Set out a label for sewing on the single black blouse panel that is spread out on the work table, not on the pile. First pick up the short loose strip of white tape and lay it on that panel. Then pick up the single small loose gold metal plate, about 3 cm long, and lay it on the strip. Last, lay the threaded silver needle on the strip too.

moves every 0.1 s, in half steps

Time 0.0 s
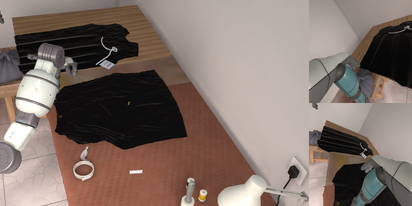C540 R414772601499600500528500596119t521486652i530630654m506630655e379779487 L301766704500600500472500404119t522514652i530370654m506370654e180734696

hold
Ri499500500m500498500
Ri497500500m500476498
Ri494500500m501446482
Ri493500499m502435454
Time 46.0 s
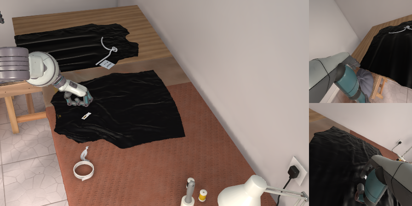C540 R428814606503600502600497496010t524537634i526580635m509555593e394690515 L301766704500600500472500404119t522514652i530370654m506370654e181734696

R500504508
R502512519
R504520526
R504522526
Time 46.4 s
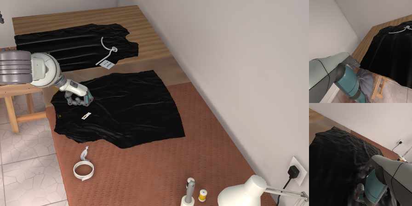C540 R429816610503600503600497496010t524537634i526580635m509555593e396695516 L301766704500600500472500404119t522514652i530370654m506370654e181734696

R502518519
R500514510
R499508504
hold
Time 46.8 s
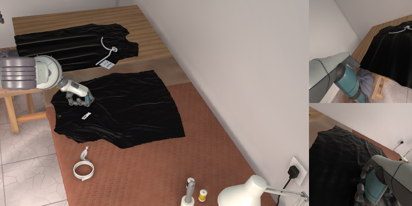C540 R429819612503600503600497496010t524537634i526580635m509555593e398701517 L301766704500600500472500404119t522514652i530370654m506370654e181734696

hold
hold
R500502500
R500506500
R500508500
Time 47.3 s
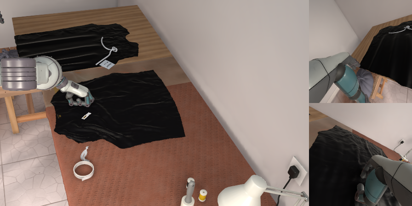C540 R429820613503600503600497496010t524537634i526580635m509555593e398701517 L301766704500600500472500404119t522514652i530370654m506370654e180734696

R500510500
R500510500
R500500500
hold
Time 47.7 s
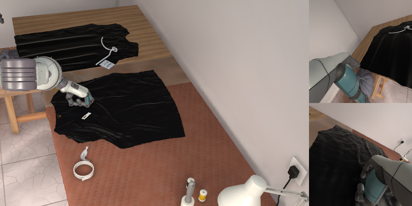C540 R429820613503600503600497496010t524537633i526580635m509555593e398702517 L301766704500600500472500404119t522514652i530370654m506370654e181734696

R502500500
hold
hold
hold
R500500498499500498500t500501500i500497500
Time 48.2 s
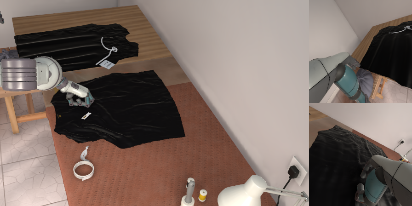C540 R429820613503600503600497496010t524537634i526580635m509555593e398702517 L301766704500600500472500404119t522514652i530370654m506370654e181734696

R498502500499500496500t500504500i501495500
R498502500i501495500
Rt500503500i501495500
Rt500502500i500495500
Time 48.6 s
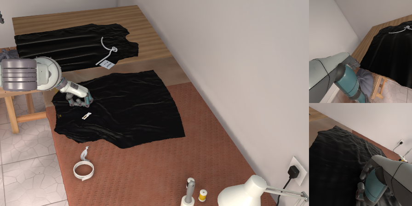C540 R429820612505600502600495496003t524541633i527573636m509555593e398702517 L301766704500600500472500404119t522514652i530370654m506370654e181734696

Rt500503500i500497500
Rt500503500
Rt500504500
Rt500501499i500498499m500500499
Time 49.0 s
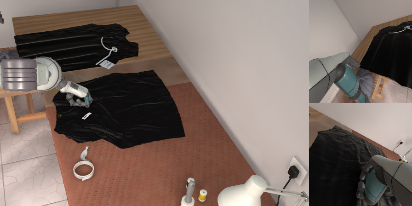C540 R429820612505600502600495496000t524544633i527571636m509555593e398702517 L301766704500600500472500404119t522514652i530370654m506370654e181734696

Rt500501500i500499500
hold
Rt500502499i500498499m500500498
Rt500501500i500501500m500500501
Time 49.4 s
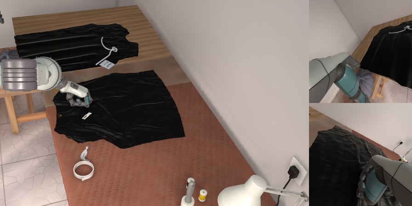C540 R429820612505600502600495496000t524545633i527570635m509555592e398702517 L301766704500600500472500404119t522514652i530370654m506370654e181734696

hold
hold
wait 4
Rt500503500i500497500
Rt499504500i500495500
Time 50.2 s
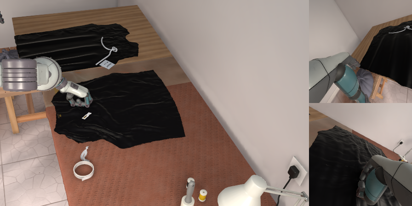C540 R429820612505600502600495496000t524546633i527571635m509555593e398702517 L301766704500600500472500404119t522514652i530370654m506370654e181734696

Rt500504500
R500502500t500504500i501495500
Rt500504500i501495499
Rt500504500
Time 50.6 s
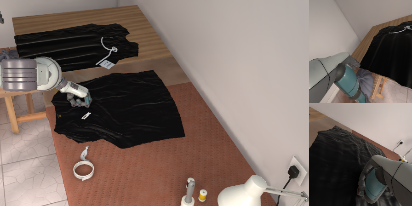C540 R429820612505600502600495496000t524550634i528565636m509555593e398702517 L301766704500600500472500404119t522514652i530370654m506370654e181734696

Rt500501499i500499499m500500499
Rt501503498i501497498m500500496
hold
Rm500500496
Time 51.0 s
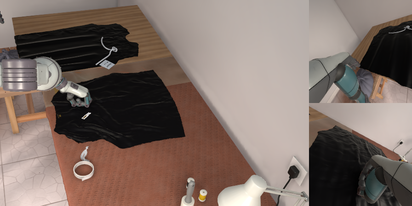C540 R429821612505600502600495496000t524550633i529565635m509555590e398702517 L301766704500600500472500404119t522514652i530370654m506370654e181734696

Ri500497499m500500496
Rm500500496
Rm500500496
hold
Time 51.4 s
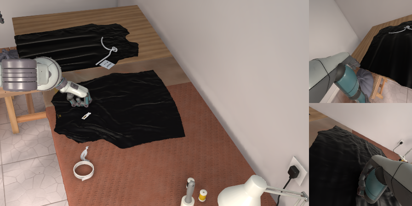C540 R429820612505600502600495496000t524550633i528565635m509555585e398702517 L301766704500600500472500404119t522514652i530370654m506370654e181734696

R500498500m500500498
R500494500
R500490500
R500486500
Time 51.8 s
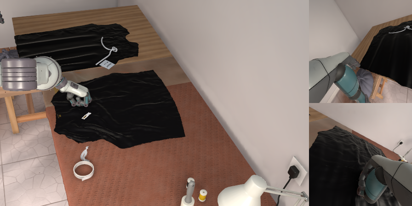C540 R429819612505600502600495496000t524550633i528565636m509555583e398701517 L301766704500600500472500404119t522514652i530370654m506370654e181734696

R500486500
hold
hold
hold
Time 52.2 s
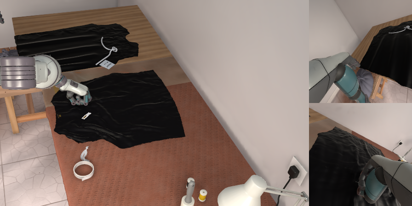C540 R429818612505600502600495496000t524550633i528565636m509555583e398700517 L301766704500600500472500404119t522514652i530370654m506370654e181734696

R502502499t501502499i500498499m500500501
R501504496t500498499i499502499m500500504
R501506496t500494500i499507500m500500507
R501508496t500493500i499508500m499501505
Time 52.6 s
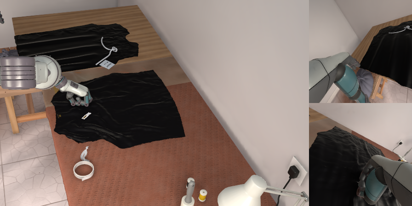C540 R429819612505600502600495496000t524546633i527570635m509555589e398700517 L301766704500600500472500404119t522514652i530370654m506370654e181734696

R501508496m500500503
R501506496m500500503
Ri500501500
Rm500500502
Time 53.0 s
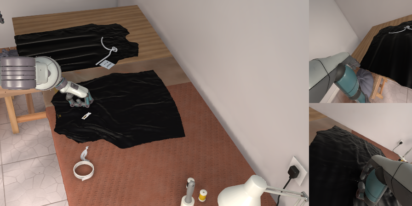C540 R429820611505600502600495496002t524542633i527574635m509555592e398700517 L301766704500600500472500404119t522514652i530370654m506370654e181734696

hold
hold
R500502500
R500506500
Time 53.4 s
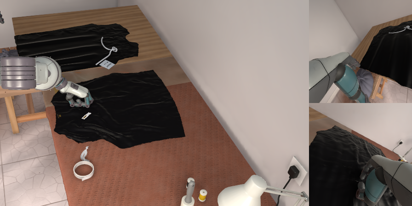C540 R429820611505600502600495496002t524542633i527574635m509555592e398700517 L301766704500600500472500404119t522514652i530370654m506370654e181734696

R500508500
R500510500
R500500500t501501500
hold
